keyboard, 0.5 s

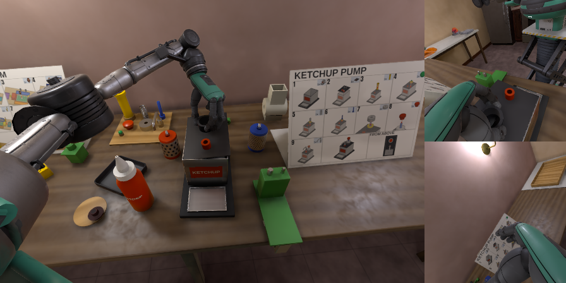R 386 -66 163, -59 37 72, 81 26 53, 96, tips 15 -12 123, 21 106 124, 4 106 125, -13 107 122, -28 104 102. L -40 351 424, -19 92 -33, -80 5 60, 33, tips 14 -22 124, 23 -66 124, 6 -73 124, -10 -43 56, -22 -42 51. Base. Head 22 39. Camera 518, -3 70 71, 100 4 0

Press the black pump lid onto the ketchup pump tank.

L> d1 f3 w1 x15
